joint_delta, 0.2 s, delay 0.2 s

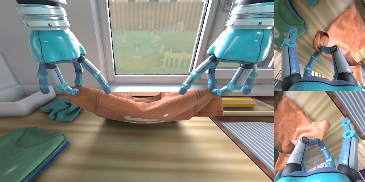R joints 94 62 -86 129 87 -76 -93, 382 -185 185, 15 0 -99, -99 0 -15, 0, tips 0 -6 119, 75 0 122, 0 3 119, -76 0 122. L joints 112 53 -105 125 -88 61 91, 386 148 184, 15 0 -99, 99 1 15, 0, tips 0 9 121, 75 0 122, 0 -4 119, -75 0 122. Torso joints 399. Base. Head 0 25. Camera 169 0 283, 91 0 -42, 0 -100 0

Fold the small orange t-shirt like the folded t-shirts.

R461492462580421522590500t500522482i501500500m500470470r499500500 L462479474578401482619500t500475479i500500500m500530470r500500500
